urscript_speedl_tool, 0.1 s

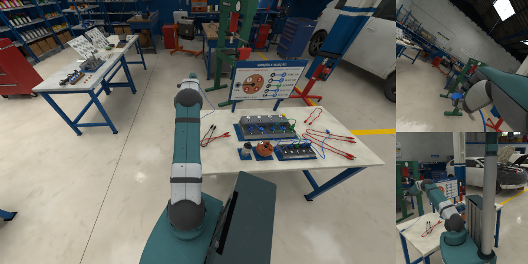R -50 503 965, -12 82 57, 17 -55 82, 5, tips 16 33 124, 16 61 125, 6 46 62. Base. Head -65 46. Camera 1626, 0 72 69, 100 0 0

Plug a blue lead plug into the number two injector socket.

speedl(in_tool([0.000, 0.000, 0.000, 0.00, 0.00, 0.00]), a=5)
rq_move(255)
set_thumb([0.000, 0.000, 0.000])
set_index([0.000, 0.000, 0.000])
set_middle([0.000, 0.000, 0.000])
set_base([0.000, 0.000, 0.00])
set_head([0.00, 0.00])
